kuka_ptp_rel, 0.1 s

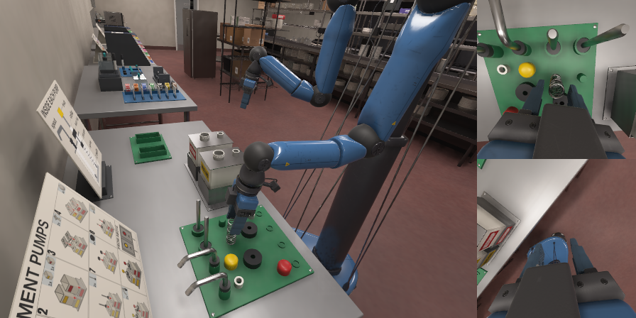R joints 23 -8 128 0 -111 -3, 373 -340 224, 15 -6 -99, -35 -94 1, 54. L joints 10 3 90 1 -82 -6, 491 280 80, 20 1 -98, 6 -100 0, 48. Torso joints 845. Base. Camera 591 757 589, -17 -84 -52, -99 14 9

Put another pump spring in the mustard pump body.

L: PTP_REL {A1 0.01, A2 0.02, A3 0.09, A4 0.00, A5 -0.12, A6 0.00}
L: GRIP(23.3)
